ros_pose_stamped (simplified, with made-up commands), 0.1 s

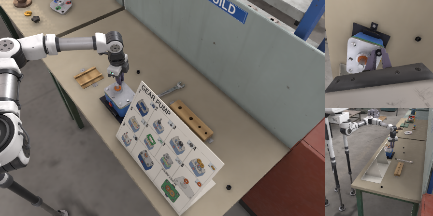R 733 190 100, 0 -1 -100, 84 54 0, 16. Base. Camera 372 -506 998, 38 42 -82, 77 -63 3
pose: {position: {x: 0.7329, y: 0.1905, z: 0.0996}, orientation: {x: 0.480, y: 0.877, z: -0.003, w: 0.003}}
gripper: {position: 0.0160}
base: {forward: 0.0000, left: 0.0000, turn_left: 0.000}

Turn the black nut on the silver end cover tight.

pose: {position: {x: 0.7329, y: 0.1905, z: 0.0996}, orientation: {x: 0.639, y: 0.769, z: -0.003, w: 0.002}}
gripper: {position: 0.0101}
